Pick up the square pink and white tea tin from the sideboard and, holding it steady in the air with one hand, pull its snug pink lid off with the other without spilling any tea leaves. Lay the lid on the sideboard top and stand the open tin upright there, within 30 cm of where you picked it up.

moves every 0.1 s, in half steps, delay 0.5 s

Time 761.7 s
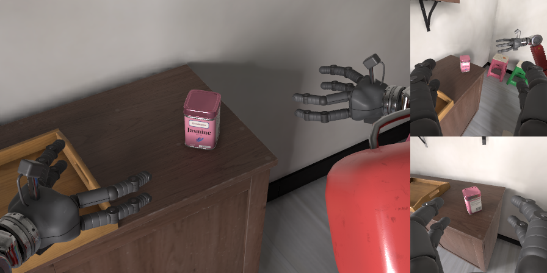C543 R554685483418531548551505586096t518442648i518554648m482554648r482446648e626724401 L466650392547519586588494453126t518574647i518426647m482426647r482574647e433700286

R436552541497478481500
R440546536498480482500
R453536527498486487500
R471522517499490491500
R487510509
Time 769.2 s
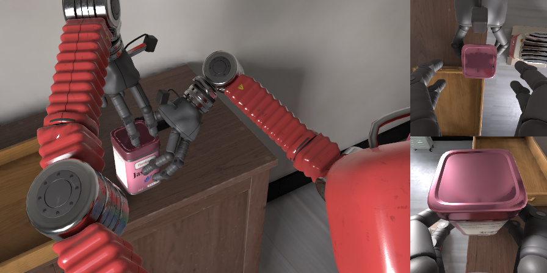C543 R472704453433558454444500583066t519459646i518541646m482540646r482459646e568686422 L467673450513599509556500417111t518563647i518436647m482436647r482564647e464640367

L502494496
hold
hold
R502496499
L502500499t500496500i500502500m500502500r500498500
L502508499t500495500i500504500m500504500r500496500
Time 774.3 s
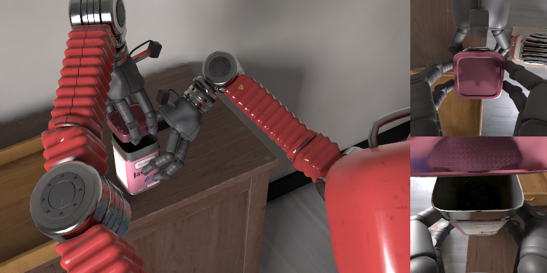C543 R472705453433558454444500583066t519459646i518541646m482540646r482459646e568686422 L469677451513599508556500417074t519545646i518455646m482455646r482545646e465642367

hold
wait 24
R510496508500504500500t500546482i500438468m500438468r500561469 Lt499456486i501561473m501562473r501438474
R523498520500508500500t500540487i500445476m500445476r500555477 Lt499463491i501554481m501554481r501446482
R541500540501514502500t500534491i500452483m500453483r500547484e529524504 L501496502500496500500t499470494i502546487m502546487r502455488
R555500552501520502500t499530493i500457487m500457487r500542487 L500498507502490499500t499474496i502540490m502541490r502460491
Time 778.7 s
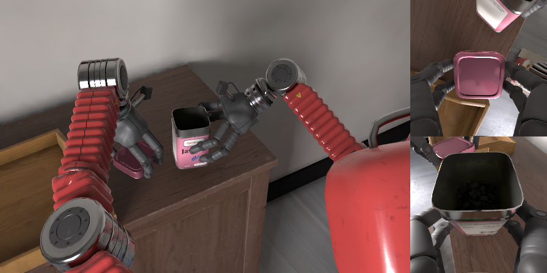C543 R498717481420558481477500597067t519458646i518541647m482541647r482459646e588699424 L467715461515597519580500440075t518546646i518455647m482455647r482546647e465662367

L502518499i502526496m502526496r502473496
Li502526496m502526496r502473496
L502502499i502526496m502526496r502473496
Li502526496m502526496r502473496
Li502526496m502526496r502473496
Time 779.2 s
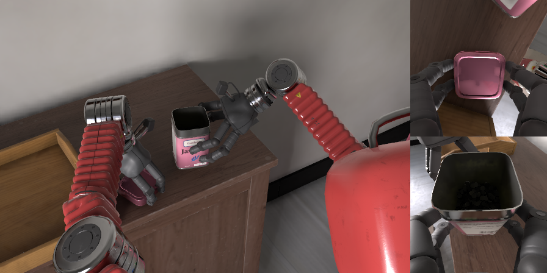C543 R498717481421558481477500597067t519458646i518541647m482541647r482459647e588699424 L467732460515597519580500440075t518546647i518455647m482455647r482546647e468670367

Lt500487499i501520498m501520498r501479498
Lt500496500i500507500m500507500r500493500
L502500499t500501500i500499500m500499500r500501500
hold
Lt500501500i500499500m500499500
Lm500499500r500501500
R502498499 Lt500503500i500497500m500497500r500503500
R502506499 Lt500507500i500492500m500492500r500507500
R502514499 L501498497t500509500i500489500m500487500r500512500
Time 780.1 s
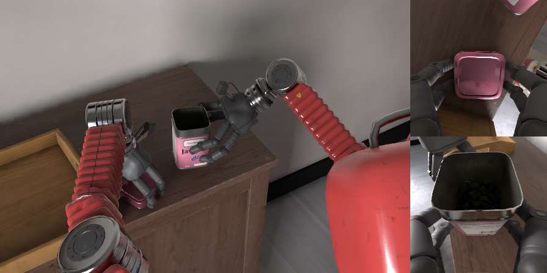C543 R498717481421558481477500597067t519458646i518541647m482541647r482459647e588699424 L468733461514597519580500440079t518549647i518453647m482453646r482548646e469670368

R499522498 L499488496t500509500i500489500m500483500r500516500
R499524498502500499500 L497474492m500486499r500514500
R502522499 L492450488m500496500r500504500
R502516499 L490430482502498499500m500502500r500497500e461490481
R502512499 L493416476505494497500m500505500r500495500
R501508497 L498416468510490493500
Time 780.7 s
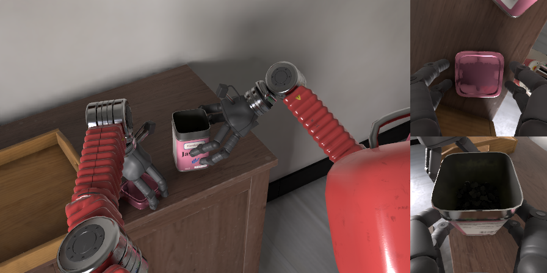C543 R498720481421558481477500597067t519458646i518541647m482541647r482459647e588699424 L468732460514597519580500440098t518557647i518443647m482442647r482559646e468670367

R501504497 L503424462517486489500m500502500r500498500
L510436454520482487500
L515450454522480485500
L517462457524480486500
L520468458524480486500
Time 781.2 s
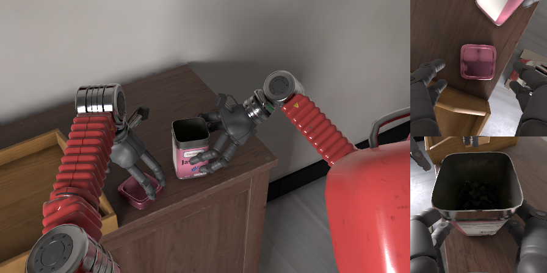C543 R498725481421558482477500597067t519458646i518541647m482541647r482459647e588700423 L466718457515596522581500442104t518560647i518440647m482439646r482561646e459668363

L520470458525480488500
L519474463522482490500
R502498499 L516476467520484491500
L512482475514490493500
L509488484509494496500
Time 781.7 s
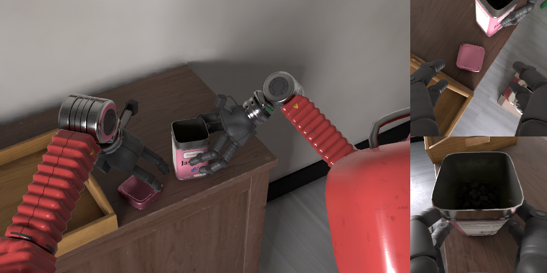C543 R497726481421558482477500597067t519458646i518542647m482541647r482459647e588700423 L469703445520587546591501459105t518560647i518440647m482440646r482560646e439675342

L503492493
hold
L502498499500500500500
hold
hold
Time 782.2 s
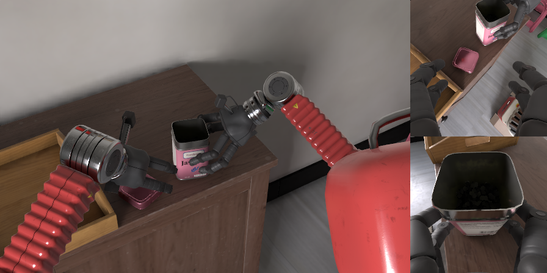C543 R497726481421558482477500597067t519458646i518542647m482541647r482459647e588700423 L473698438519577561596500471105t518560647i518440647m482440646r482560646e433681330

Rt500516498i500477496m500477496r500522496
Rt500505500i500492500m500492500r500508500
Rt500499500i500501500m500501500r500500501
Rr500499500
Rt500499500
R502496499t500499500i500500499m500501500r500499500
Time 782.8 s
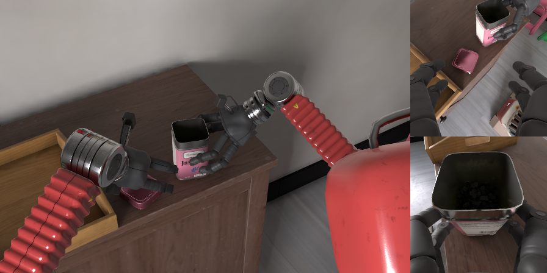C543 R497726481421558482477500597071t519457647i518544647m482543647r482457647e588700423 L473698438519576562596500471105t518560647i518440647m482440646r482560646e433681330

R510490501t500497500i500502500m500502500r500497500
R522482504t500493500i500506500m500507500r500493500
R542466508t500491500i500510500m500510500r500491500
R558454511t500490500i500511500m500511500r500489500
R569446514t500490500i500511500m500511500r500489500e540500509
R573446511
R577446496501500497500
R576450477501500494500
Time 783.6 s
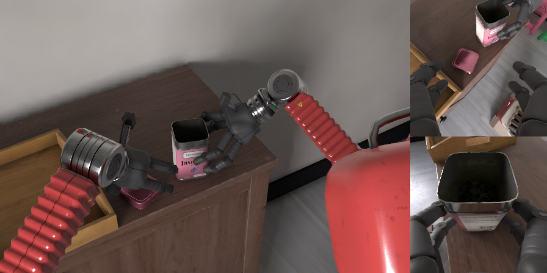C543 R502723482421558482477499597083t519450647i518549647m482549647r482451647e591701424 L473698438519576562596500471105t518560647i518440647m482440646r482560646e433681330

R569458456502500492500
R560466445502498489500e549524484
R541478453502498492500
R525486469
R510492483499500498500
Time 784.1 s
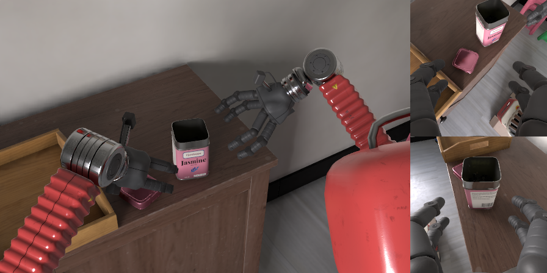C543 R521710483422560483478499597103t519440647i518559647m482559647r482440647e604702425 L473698438519576562596500471105t518560647i518440647m482440646r482560646e433681330

hold
hold
hold
hold
hold
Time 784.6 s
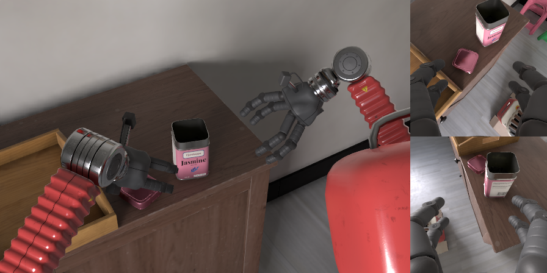C543 R531705473426565483478499597103t519440647i518559647m482559647r482440647e613706422 L473698438519576562596500471105t518560647i518440647m482440646r482560646e433681330

hold
hold
hold
hold
hold
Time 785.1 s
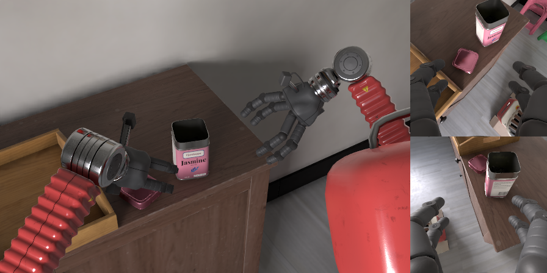C543 R531705473426565483477500597103t519440647i518559647m482559647r482440647e613706422 L473698438519576562596500471105t518560647i518440647m482440646r482560646e433681330

hold
hold
hold
hold
hold
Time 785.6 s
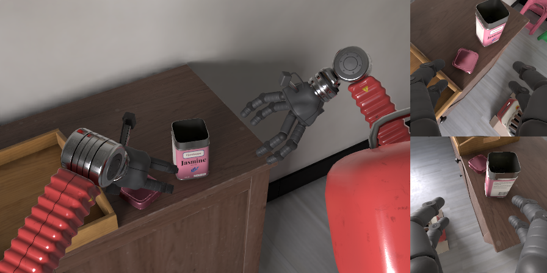C543 R531705473426565483477500597103t519440647i518559647m482559647r482440647e613706422 L473698438519576562596500471105t518560647i518440647m482440646r482560646e433681330

done
